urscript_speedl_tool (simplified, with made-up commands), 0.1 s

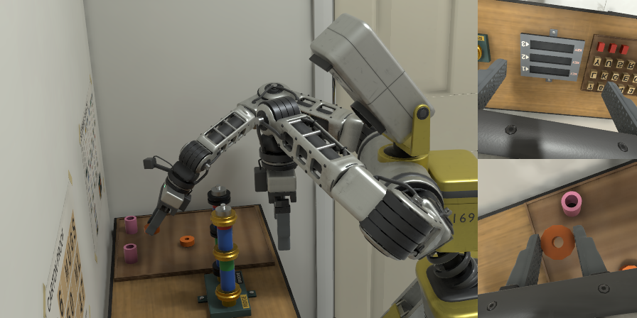R -249 828 1659, -56 83 0, 0 0 100, 37. L 47 623 1221, 0 100 0, 1 0 -100, 110. Base. Camera 945, -2 37 93, 100 5 0

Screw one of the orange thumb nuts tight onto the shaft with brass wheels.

right: speedl(in_tool([0.062, -0.043, -0.200, 0.40, 0.01, -0.60]), a=5)
right: rq_move(192)
left: speedl(in_tool([0.000, 0.000, 0.000, 0.00, 0.00, 0.00]), a=5)
left: rq_move(0)
set_base([0.000, 0.000, 0.00])
